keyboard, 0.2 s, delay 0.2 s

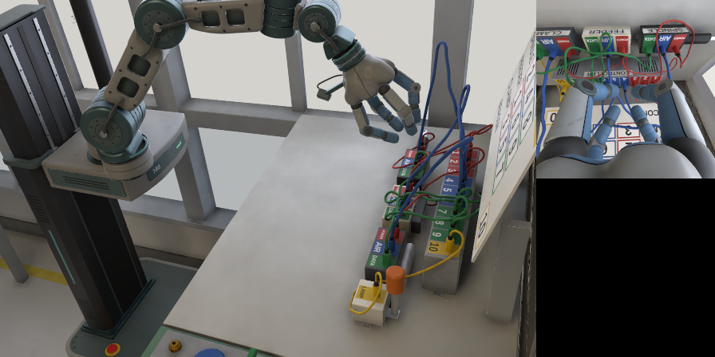R 192 572 912, 55 82 -18, 80 -44 42, 35, tips 0 -28 157, 26 0 157, 0 26 157, -27 0 157. Base. Camera 1634, -7 59 81, 99 12 0

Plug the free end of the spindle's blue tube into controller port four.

> a39 r18 w17 z50
